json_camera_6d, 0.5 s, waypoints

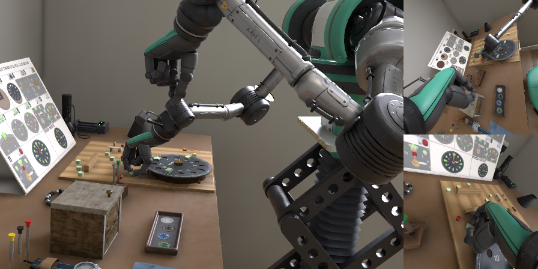R -183 107 1143, -22 97 12, -74 -24 63, 2, tips 18 33 107, 19 56 108, 7 44 71, -10 40 64, -21 39 57. L -50 -64 787, -9 96 26, 59 26 -77, 0, tips 14 -41 123, 18 -51 126, 6 -44 68, -10 -42 60, -21 -40 54. Base. Camera 1206, 10 -96 -26
{"right": {"position": [-0.183, 0.107, 1.143], "rotation": [-0.637, -0.044, -0.770, -0.740, -0.244, 0.627], "gripper": 0.002, "thumb": [0.018, 0.033, 0.107], "index": [0.019, 0.056, 0.108], "middle": [0.007, 0.044, 0.071], "ring": [-0.010, 0.040, 0.064], "little": [-0.021, 0.039, 0.057]}, "left": {"position": [-0.050, -0.064, 0.787], "rotation": [0.804, -0.083, 0.589, 0.588, 0.261, -0.766], "gripper": 0.000, "thumb": [0.014, -0.041, 0.123], "index": [0.018, -0.051, 0.126], "middle": [0.006, -0.044, 0.068], "ring": [-0.010, -0.042, 0.060], "little": [-0.021, -0.040, 0.054]}, "base": [0.000, 0.000, 0.000]}

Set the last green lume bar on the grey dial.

{"right": {"position": [-0.165, 0.085, 1.140], "rotation": [-0.485, -0.001, -0.875, -0.854, -0.215, 0.473], "gripper": 0.000, "thumb": [0.019, 0.043, 0.101], "index": [0.021, 0.047, 0.104], "middle": [0.007, 0.044, 0.067], "ring": [-0.010, 0.040, 0.059], "little": [-0.021, 0.040, 0.053]}, "left": {"position": [-0.050, -0.064, 0.787], "rotation": [0.804, -0.083, 0.589, 0.587, 0.262, -0.766], "gripper": 0.000, "thumb": [0.015, -0.043, 0.122], "index": [0.019, -0.049, 0.125], "middle": [0.006, -0.044, 0.068], "ring": [-0.010, -0.042, 0.060], "little": [-0.021, -0.041, 0.053]}, "base": [0.000, 0.000, 0.001]}
